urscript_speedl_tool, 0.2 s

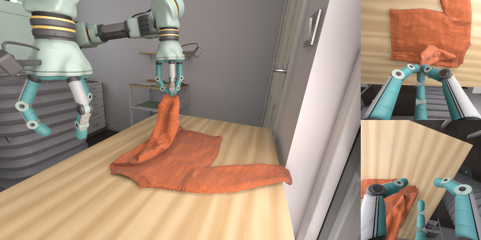R -201 129 321, 0 100 0, -81 0 58, 61, tips 0 -39 146, 33 19 146, -33 19 146. L -25 100 589, 7 100 -3, 17 -4 -98, 1, tips 0 7 147, 7 -5 148, -9 -5 147. Base. Camera 1050, 1 32 95, 100 -5 0

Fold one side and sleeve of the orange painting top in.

speedl(in_tool([0.000, 0.000, 0.000, 0.00, 0.00, 0.00]), a=5) # right
rq_move(146) # right
set_thumb([0.000, 0.000, 0.000]) # right
set_index([0.000, 0.000, 0.000]) # right
set_middle([0.000, 0.000, 0.000]) # right
speedl(in_tool([0.096, 0.002, 0.038, -0.08, 0.14, 0.54]), a=5) # left
rq_move(182) # left
set_thumb([0.000, 0.000, 0.000]) # left
set_index([0.000, 0.000, 0.000]) # left
set_middle([0.000, 0.000, 0.000]) # left
set_base([0.000, 0.000, 0.00])
